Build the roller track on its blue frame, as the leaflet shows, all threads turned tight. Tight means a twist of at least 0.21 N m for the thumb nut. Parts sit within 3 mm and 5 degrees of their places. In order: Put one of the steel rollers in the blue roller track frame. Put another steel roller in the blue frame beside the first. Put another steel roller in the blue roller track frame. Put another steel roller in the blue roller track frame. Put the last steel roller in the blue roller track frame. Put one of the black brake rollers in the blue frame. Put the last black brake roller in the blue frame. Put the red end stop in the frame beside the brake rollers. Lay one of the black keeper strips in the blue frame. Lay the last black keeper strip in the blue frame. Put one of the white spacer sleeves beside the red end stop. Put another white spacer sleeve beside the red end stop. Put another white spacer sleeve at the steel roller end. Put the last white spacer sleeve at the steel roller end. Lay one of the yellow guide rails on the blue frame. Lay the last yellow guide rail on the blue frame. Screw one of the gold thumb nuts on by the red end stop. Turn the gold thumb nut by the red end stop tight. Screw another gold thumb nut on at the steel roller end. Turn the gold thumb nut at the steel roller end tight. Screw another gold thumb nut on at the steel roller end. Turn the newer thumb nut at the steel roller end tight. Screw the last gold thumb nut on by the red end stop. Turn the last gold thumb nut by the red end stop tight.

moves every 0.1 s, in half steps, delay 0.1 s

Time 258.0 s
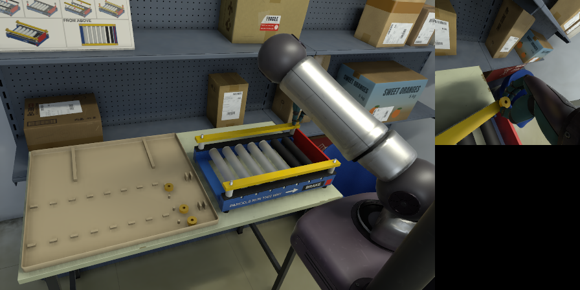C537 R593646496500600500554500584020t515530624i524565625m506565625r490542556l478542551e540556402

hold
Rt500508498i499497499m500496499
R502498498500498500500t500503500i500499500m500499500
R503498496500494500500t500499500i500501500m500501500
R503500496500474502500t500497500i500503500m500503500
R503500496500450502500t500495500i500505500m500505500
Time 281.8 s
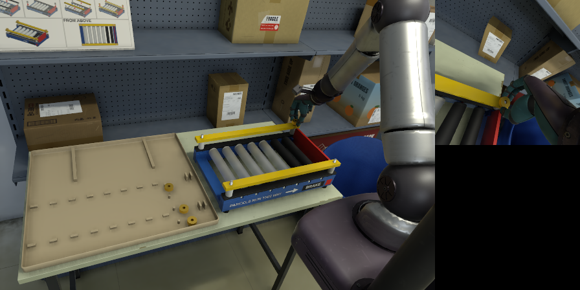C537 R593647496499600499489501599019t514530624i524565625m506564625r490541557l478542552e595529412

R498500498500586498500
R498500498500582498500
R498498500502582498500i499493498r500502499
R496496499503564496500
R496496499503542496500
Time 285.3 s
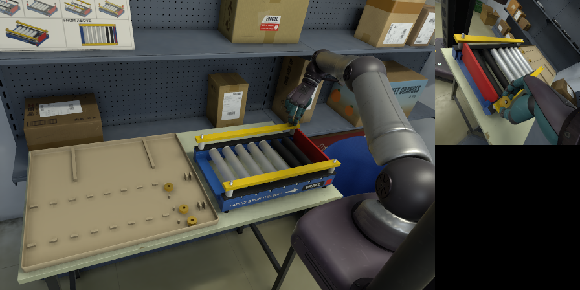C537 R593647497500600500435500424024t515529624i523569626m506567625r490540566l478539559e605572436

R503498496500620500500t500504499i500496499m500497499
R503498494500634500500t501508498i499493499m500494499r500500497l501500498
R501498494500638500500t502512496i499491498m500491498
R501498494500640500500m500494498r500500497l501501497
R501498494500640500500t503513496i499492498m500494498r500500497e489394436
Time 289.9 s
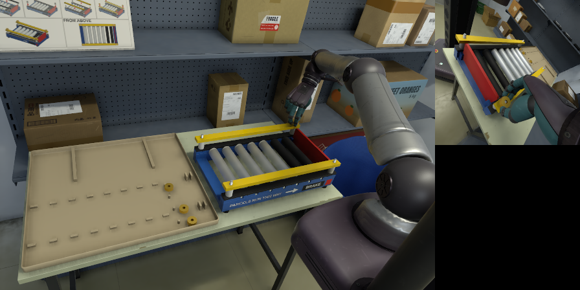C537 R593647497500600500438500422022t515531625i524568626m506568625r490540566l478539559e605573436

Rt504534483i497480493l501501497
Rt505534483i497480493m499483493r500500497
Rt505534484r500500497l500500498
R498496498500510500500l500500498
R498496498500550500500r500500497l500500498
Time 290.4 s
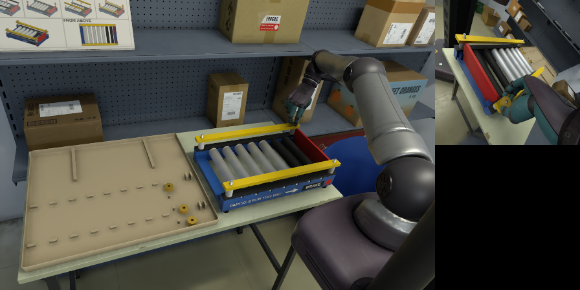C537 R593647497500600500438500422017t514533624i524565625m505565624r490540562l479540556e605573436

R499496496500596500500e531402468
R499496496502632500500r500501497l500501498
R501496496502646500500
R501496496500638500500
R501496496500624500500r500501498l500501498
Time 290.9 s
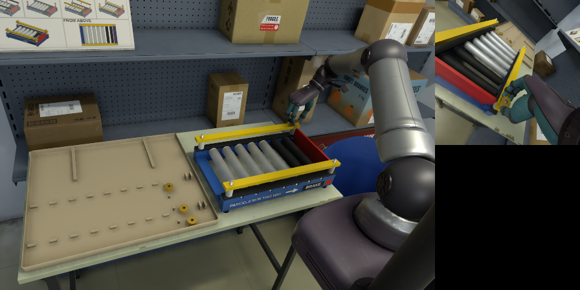C537 R593647497500600500409500459017t515532624i524565625m505564624r490540558l479540553e610557431

R501496496500612500500
R501496496502606500500e485422451
R501496496502602500500t504535483m501486494r499502499
R499496496502598500500
R501496496500584498500
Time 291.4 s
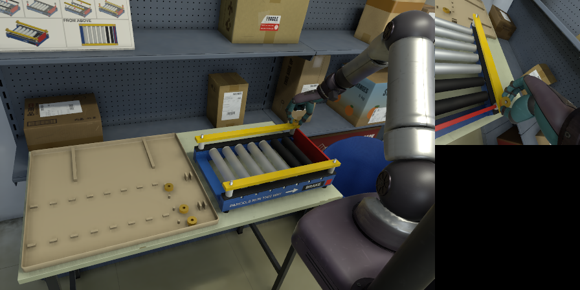C537 R593647496499600499410500543017t515532624i524564625m505564624r490542556l478542551e611539421

R501496496500572498500
R500496498500560498500
R498496498500556500500
R500496498500552500500
R500496498500552500500
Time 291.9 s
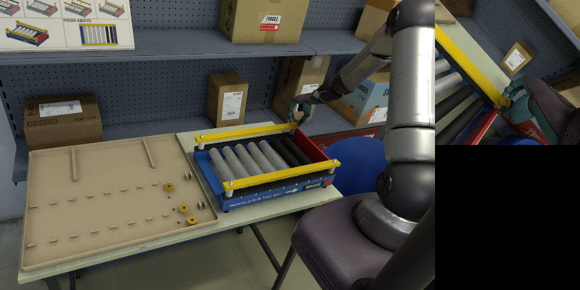C537 R593647496500600499441500581017t514532624i525565625m506565625r490543556l478542551e606532415

R500496498500552498500
R500496498502552498500
R500496498502552498500
R500498498500554500500
R500498498500558500500
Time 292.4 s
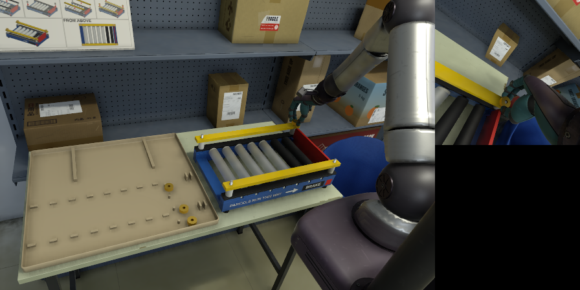C537 R593647496500600500472500596017t514532624i525565625m506565625r490543556l478542551e601529412

R500500498500562500500
R500500498500566500500
R500500498500566500500
R500498498500568498500t507534483m499484493
R500498498500568498500
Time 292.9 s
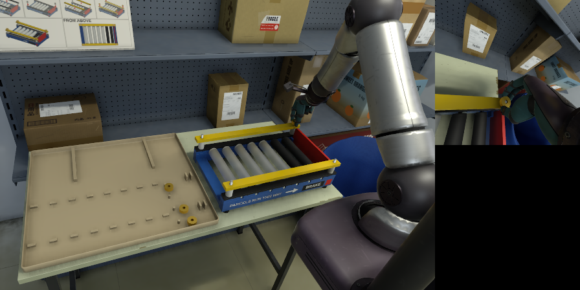C537 R593647496499600499512501599017t514533624i525565625m506565625r490543556l478542551e577531410

R500498498500568498500
R500496498500564498500
R500496498500546498500
R500496498500528498500
hold
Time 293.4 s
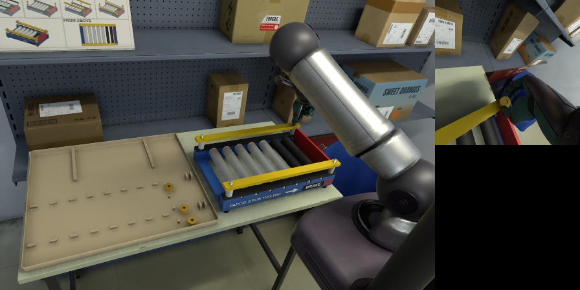C537 R592647496499600500549500587017t514533624i525565625m506565625r490543556l478542551e543552403

hold
hold
hold
R502498498498504500500
R502498498498514500500
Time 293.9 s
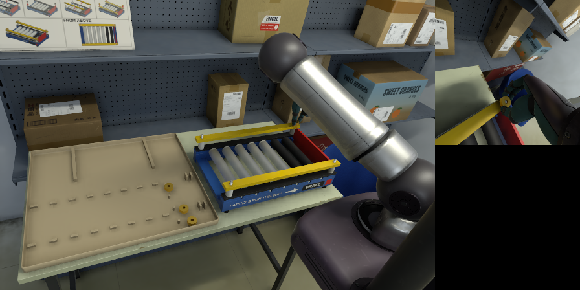C537 R592647496500600500556500583017t514533623i525565625m506565625r490543556l478542551e540556402

R502498498500526500500
R502498498500534500500
R502498498500540500500e462578494
R502498498500542500500
R502498498500540500500t509534483i496480492
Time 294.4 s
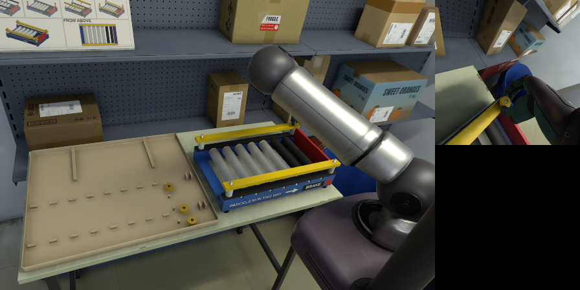C537 R592647496500600500568500574017t513533623i525565625m506565625r490543556l478542551e535564401

R502498498500528500500
hold
R505496497500508500500
hold
hold
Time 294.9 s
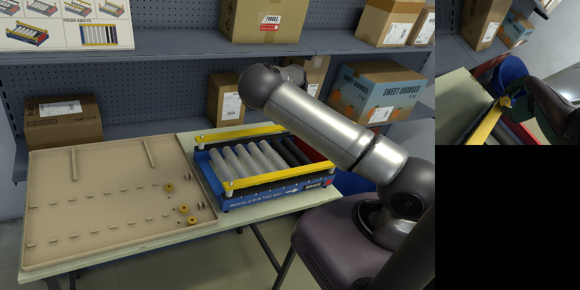C537 R592647496500600500579500561017t513533623i525564625m506565625r490543556l478542551e532572401

hold
R504498499500504500500
R504498499500512502500t510534483m500483492
R503498496500522502500
hold
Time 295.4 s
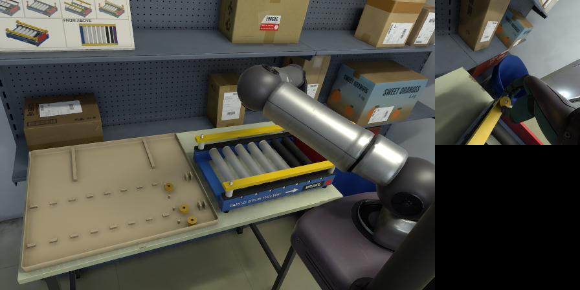C537 R592647496500600500581500558017t514533624i525564625m507565625r490543556l478542551e532573401

R503498496500514500500
hold
Rt511534483i495479492
hold
hold
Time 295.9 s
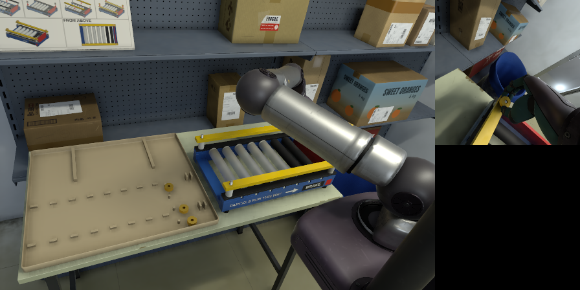C537 R592647496500600501585500552017t514533624i526565625m507566625r490543556l478542551e531576401

R502498498498500500500t508525490i496485495m499488495
R502498498498498500500t502508498i498495499m500496499
Rt499499500i500501500m500501500
R502498498500490502500t500497500i500503500m500503500
R502498498500464502500t500494500i500505500m500505500e510456498
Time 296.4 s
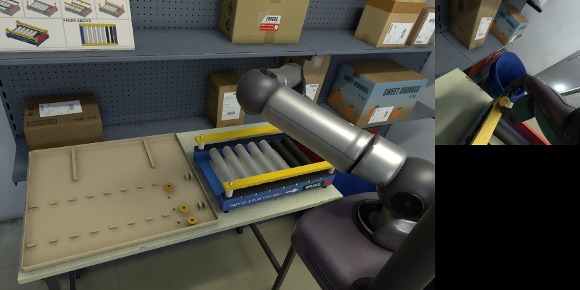C537 R592647496500600500585500553020t514531624i526566626m507567625r490543556l478542551e531576401

R502498498500434502500t501490500i499507500m500508500r500499502l500500503
R504500499500412502500t501492500i498505500m499506500r500498506l500499503
R505500497502406500500t501496500i498501500m499500500r500499504l501498506
R505498497502408500500r500499506l501499504
R503496496502410498500r500499505l500500503e696332540
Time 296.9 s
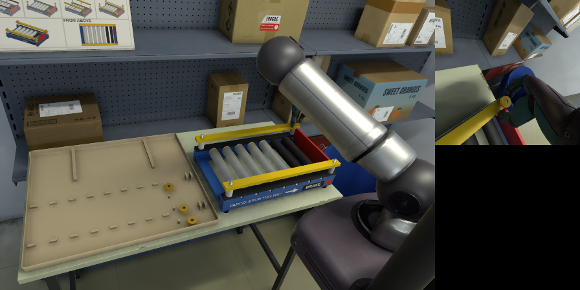C537 R593648496499600499553502585036t515522624i524573626m506573625r490541561l478540556e540557403

R502494498502412498500i500499500l500500502
R500492500502414498500m500498500r500500502
R496488501502414498500r500500501
R494486501504408501500l501500501e687462518
R491488503504390503500m501497499
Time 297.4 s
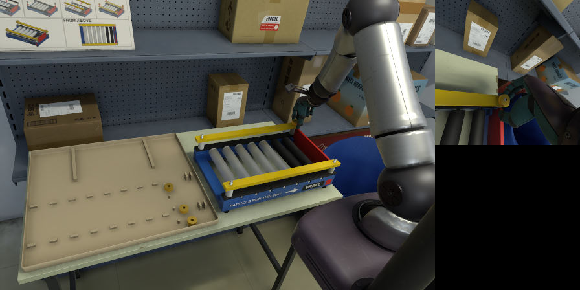C537 R594648495501600498500502600035t515522624i524571626m505573626r490540565l478540558e580531411

R498492502504370503500m501499499l500499501
R502496502502356502500l500499501
R504500499502356502500m500501500
R505502495500374502500
R505504493498400502500t500504500i500494499m500496500
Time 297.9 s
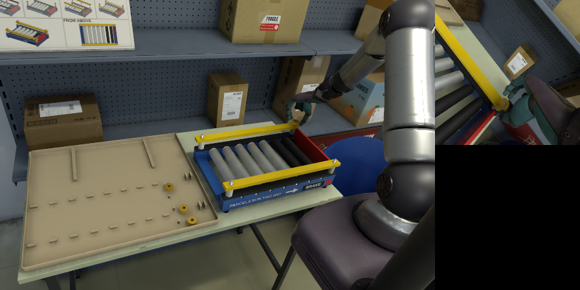C537 R593646497500600501425500566034t515522624i524571626m507571625r490540566l478539560e603533416

R503504492498434500500e513542532
R501502494t500504500i500494500m500496500
Rt500504500i500496500m500496500
Ri500501500m500496500
R501500496500500500500t500503500m500496500
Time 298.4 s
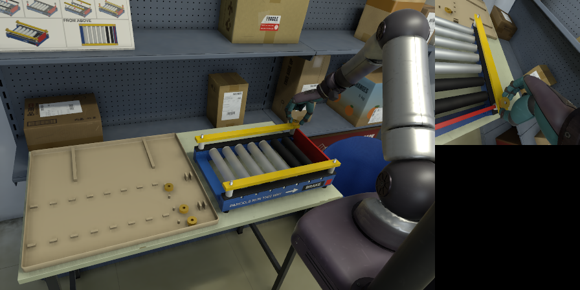C537 R593647496500600500406500535024t515527624i524566626m507566625r490540566l478539560e607540422

R502500498500502500500t500504500m500501500
Rt501508498i499495499m499496498l501500499
R500500498t502521493i498488497m499489495r500500497l501500498
R500500498500502500500t504532486i497481494m499482492l501500497
Rt503529488i498484495m499484493r500500497
Rt503525490m500486494r500500497l501500497
Rt504529488i498484495m500484494r500500497
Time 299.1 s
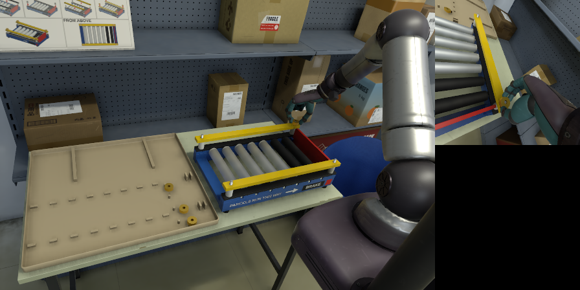C537 R593647496500600500407500536018t514531624i523565625m506564624r490540563l479539557e607540422

R500498498500504500500t505532486i497482494m500483493l500500498
R501500496500518500500t505531487r500501497l500500498
R499500496500532500500t504528488i497484495m499485493l500500498
R499500496500544500500t504525490i498487495m499487494r500501497l500501498
R501500496500550500500t506528488i498486495m499485493l500501498
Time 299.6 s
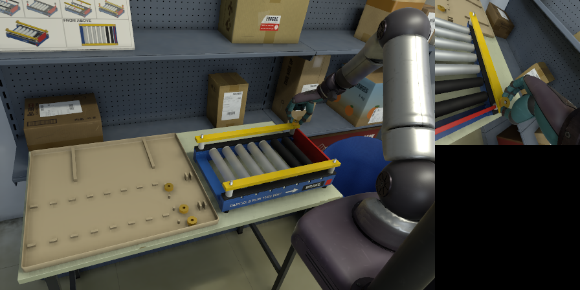C537 R593647496500600500408500540018t514531624i524564625m507564625r490540559l479539554e607539421

R501500496500552500500t508532486i498484494m498483492r500501498
R500500498500552500500t510534484i497484494m498481491l500501499
R500500498500552500500r500501499
R502498498500550500500t513534484r499501499l500501499
R502498498500542500500l500501499e476484486
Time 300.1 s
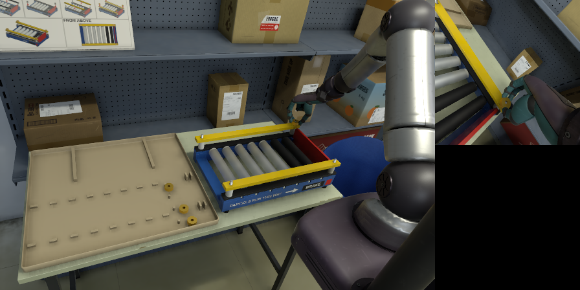C537 R593647496500600500428500569018t509531623i524562624m505565625r490542557l478541551e605534417

R506498501500532498500
R506498501500524498500
R506498501500520498500
R506498501500520500500t507533485i498487495r500501500
R506498501500520500500
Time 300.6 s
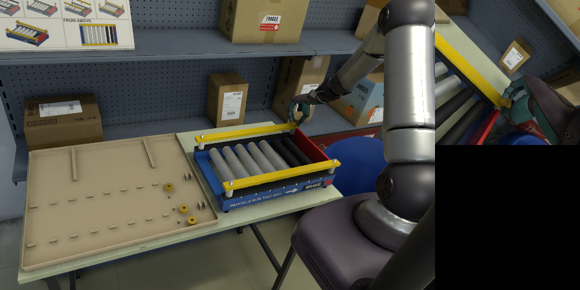C537 R592647496500600500444500583017t514531623i523561624m505565625r489542556l478542551e601531415

R506498501500520500500
R502498498500498500500
hold
hold
hold
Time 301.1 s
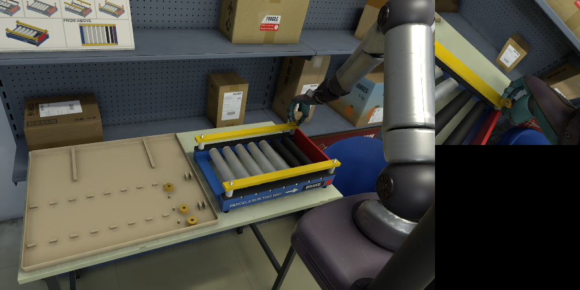C537 R592647495499600499449500586017t513532623i524561624m505566625r490543556l478542550e601531414

hold
R502498500500502500500
R506500501500514500500
R508500503500528498500
R508498503502540498500
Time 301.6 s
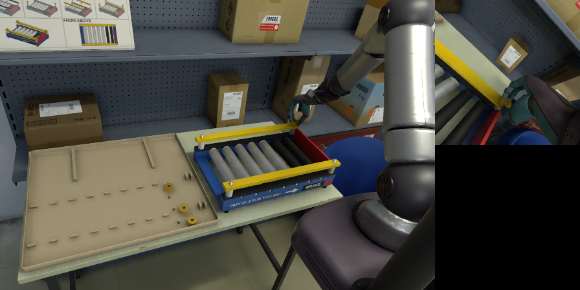C537 R592647495499600499449500586017t514531623i524561624m505566625r490543556l478542550e601531414

R506498503502546498500t509533485m500479490
R506498501500550498500
R506498503500548500500
R506498503500536500500
hold
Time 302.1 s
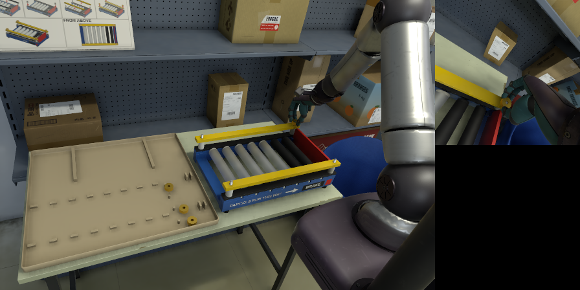C537 R592647496500600500476500597016t511532623i525561624m504565625r490543556l478542550e596529412

Rt513533485i496487495
hold
hold
hold
R502500498500500500500
hold
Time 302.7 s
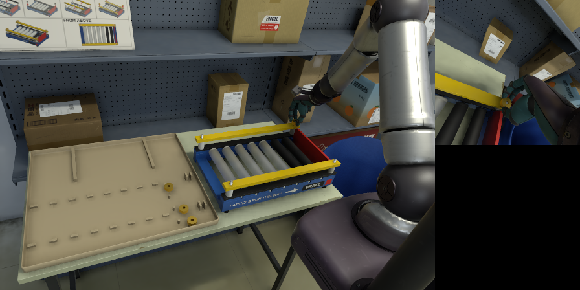C537 R592647496499600500481500598016t511532623i524561624m504565625r490543556l478542550e594529412

Rt514533485i496486495m501479490
hold
R502498498500500500500
Rt515533484
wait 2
R500498498500500500500
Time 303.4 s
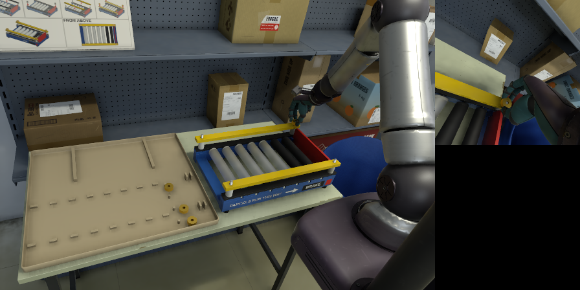C537 R592647495499600500480500598016t512532623i524561624m503565625r490543556l478542550e595529412

hold
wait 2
R504498501t511527489i498488495m502482491
R508498501500504498500t505511497i499495498m501493497
Rt500499500i500501500m500501500
R506498501500502498500t500497500i499503500m499503500
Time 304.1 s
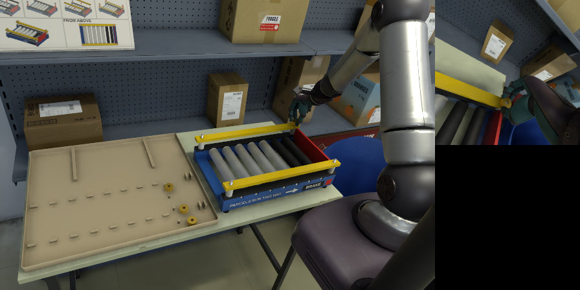C537 R592647496499600500479500598017t513531623i524561624m504565625r490543556l478542550e595529412

Rt500496500i500505500m499505500
R506496501502498500500t502492500i500508500m501507500r500500503l500499501
R504482499i499508500m502503500r500499504l501498505
R500468498t502496501i499506501m503501500r501496505l501499504
R491462493500500500500i499501501r500498506l501499506
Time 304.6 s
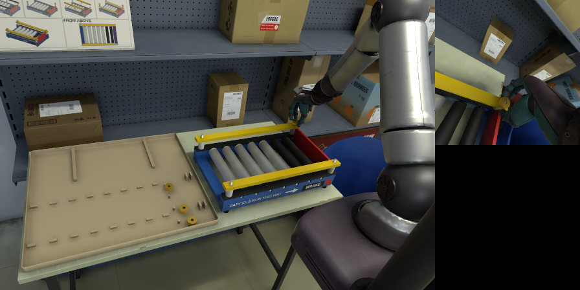C537 R593646496500600500480500598033t514523624i524570625m504572625r490543558l478541552e595528412

R480466485500502500500r500500504
R456476469500506500500i500498500r500501503l500499504
R433486451500510500500r500500502l500500502
R405494435500514500500
R386500422500518500500r500499501l501500501
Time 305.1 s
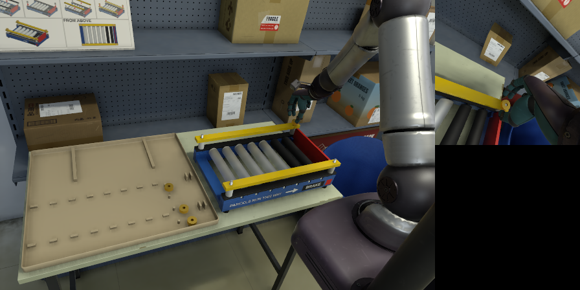C537 R589641494500600500481500598034t515522624i523571625m506572625r490541564l478539558e590524406

R379502417500520500500r500500501
R377506415500520500500r500500501
R379506415500520500500e340512411
R381508415500518500500e322530394
R379508417500518500500e313550375
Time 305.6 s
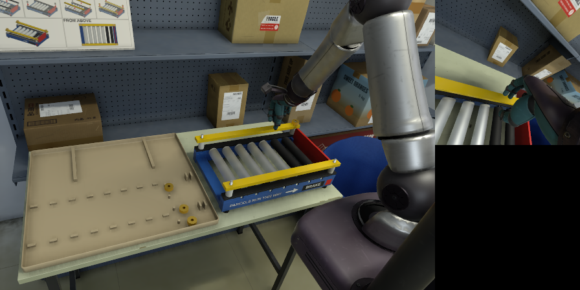C537 R565641478500600500494500600034t515522624i523571625m506572625r490540566l479539560e571521394

R375508414500518500500e314570355
R373510414500520500500e321594335
R372510412500520500500e337616322
R372510412502522500500e360632315
R370510412502520500500
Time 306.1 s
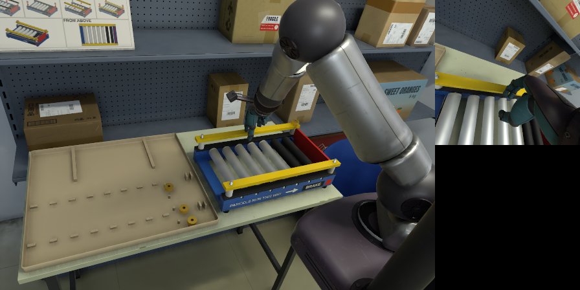C537 R542644462500600499507501600034t515522624i523571625m506572625r490540566l479539560e537534368

R370512412502520500500
R371518414500520500500
R374522412500522500500
R376526412500522500500e479622388
R376530412500522500500e488616405
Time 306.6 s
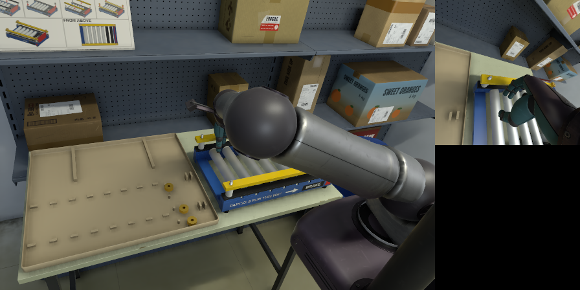C537 R520647447500600500518500598034t515522624i523571625m506572625r490540566l479539560e521559337

R375536414500520500500e493610426
R379544417500520500500
R385554420500518500500
R403562431500516502500
R427568447500512502500
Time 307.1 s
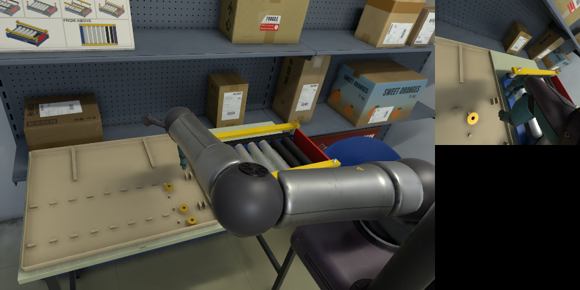C537 R493654429501600500533500594034t515522624i523571625m506572625r490540566l479539560e519580322

R455560465500508502500
R477546480
R489528492
hold
hold
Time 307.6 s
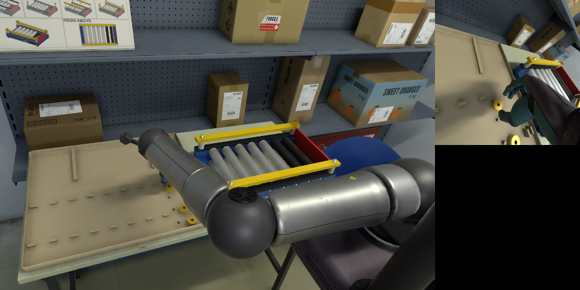C537 R483665422500600500538500592034t515522624i523571625m506572625r490540566l479539560e519589321

hold
hold
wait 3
R506498501
hold
hold
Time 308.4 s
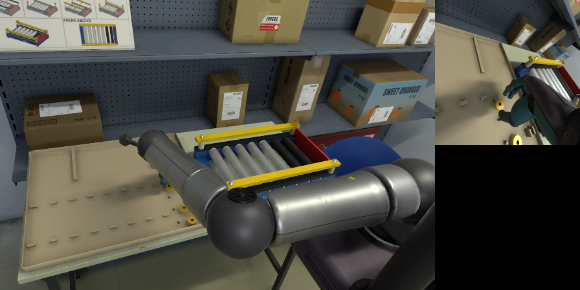C537 R483666422500600500538500592034t515522624i523571625m506572625r490540566l479539560e519589322

hold
hold
R500514500
R500528500
R500540500
R502538500e499532504
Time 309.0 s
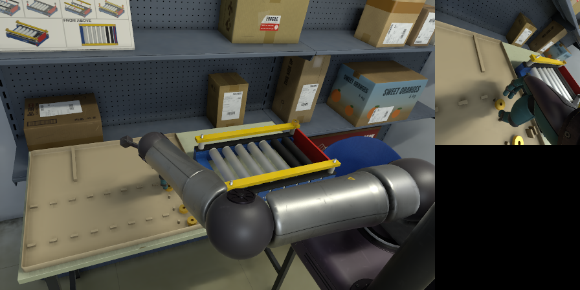C537 R483667422500600500538500592034t515522624i523571625m506572625r490540566l479539560e518590322

R502528500
R502516500t500505500i500495500m500495500
R502508500
Rt500505500i500495500
R502502498t500505500i500495500m500495500
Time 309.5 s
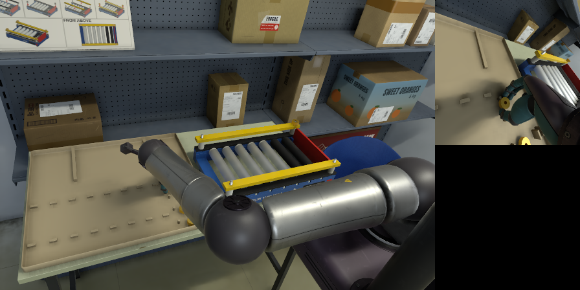C537 R483673422500600500538500592027t515526624i523567625m506568625r490540566l479539560e518594323

Rt500505500i500495500m500495500
Rt501500500i500499500
R502496498t501504499i500498499m500499499
R502482498t501510497i499496498m500498498r500500498l500500498
R502464500t501516495i499493498m500496498r500500497
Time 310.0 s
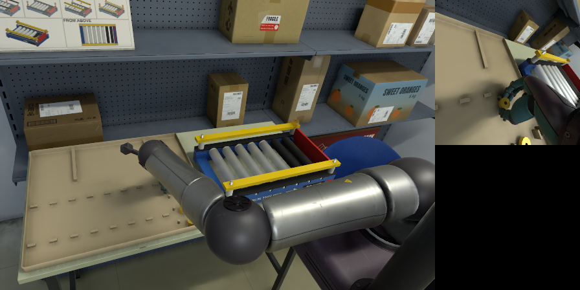C537 R483673422500600500538500592022t515527625i524564625m506565625r490540566l479539560e518594323

R502444500m500494498l501500497
R502432502500498500500r500500497
R505438505500492500500i499492498r500500497l501501497
R510450512500484500500t500512497
R515460519500474500500r500500497l500500498e502464498
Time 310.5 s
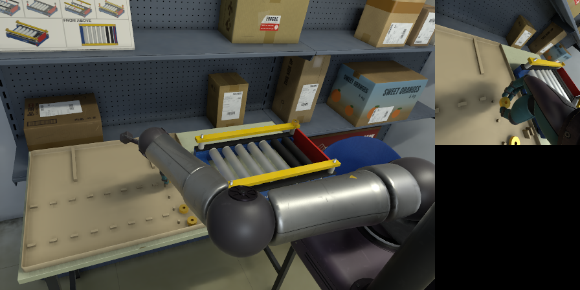C537 R483664423500600500537500593020t515530624i524564625m506565625r490540562l479539556e519588322

R518464527500464500500l500500498
R522464532500454500500t501513496r500501497l500500498
R523466536502450500500
R525466538502448500500r500501498l500501498
R525468538502448500500
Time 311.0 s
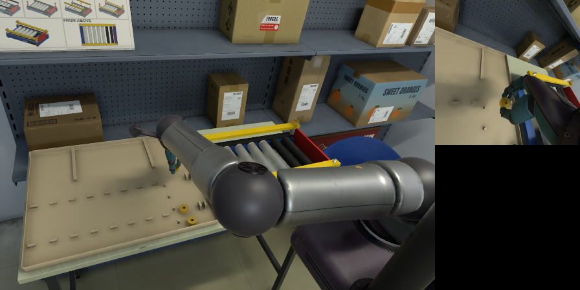C537 R486657428500600500511500599020t514529624i524563625m506565625r490541558l479540553e519578323

R527470538500446500500m500493497r499501498
R527472538500446500500
R527472538500446500500
R527472538502446500500e557362632
R527472538502446500500
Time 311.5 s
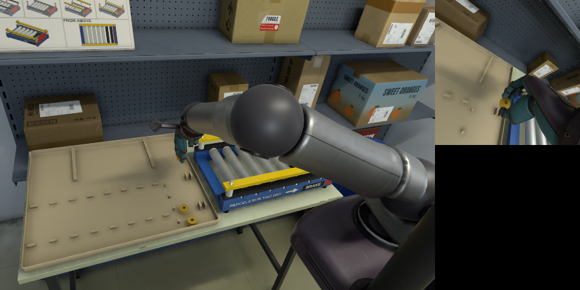C537 R491652436500600499476501597020t514529624i524563625m506565625r490542556l478541551e523555337

R527474538502446500500
R525472538502446500500
R522470540502446500500
R522468540502446502500
R520468539502446502500t502514497r500501500l500501499
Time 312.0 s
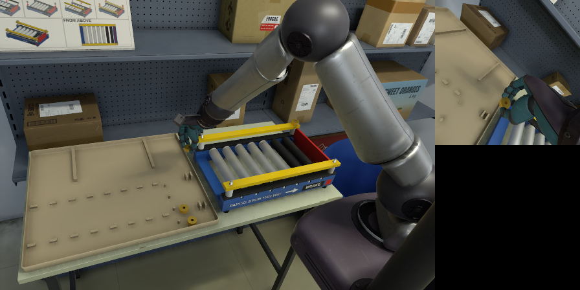C537 R496648443501600500444501583020t514529624i524563625m506565625r490542556l478541551e540531369

R522468540500446502500
R522470540500444502500
R525472538500446502500
R526474540500446502500
R526476540500446502500
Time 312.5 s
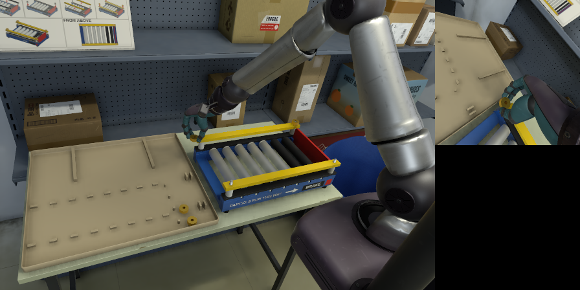C537 R499643451501600500418501558020t515529625i524563625m506565625r490543556l478542551e564525395

R526480540500446502500e564518560
R525482538500448502500e549522552
R523484534500452502500e538522544
R520488527500460500500e529522537
R517496521500470500500e520520529
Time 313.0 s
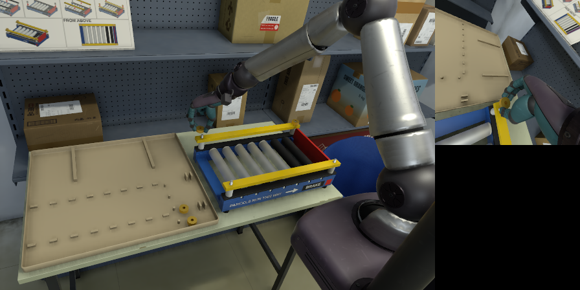C537 R503640458500600500404500527020t515529625i524563625m506565625r490543556l478542551e576528406

R510506512
R507512505
R504512501
R502506500
hold
